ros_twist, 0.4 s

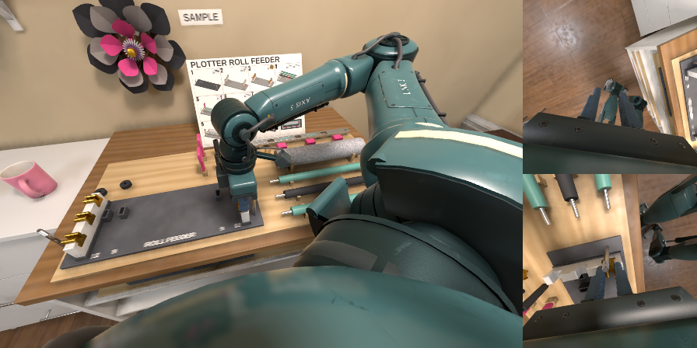R 306 -216 934, 0 0 -100, -86 52 0, 18. L 331 331 1051, 0 0 -100, 34 -94 0, 32. Base. Head -45 45. Camera 87 -57 1295, 50 -50 -71, -71 -71 0

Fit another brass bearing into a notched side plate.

right_twist: {linear: {x: 0.001, y: 0.000, z: -0.004}, angular: {x: 0.00, y: 0.00, z: -0.01}}
right_gripper: {position: 0.034}
left_twist: {linear: {x: 0.000, y: 0.000, z: 0.000}, angular: {x: 0.00, y: 0.00, z: 0.00}}
left_gripper: {position: 0.032}
cmd_vel: {linear: {x: 0.000, y: 0.000}, angular: {z: 0.000}}
head: {pan: 0.00, tilt: 0.00}
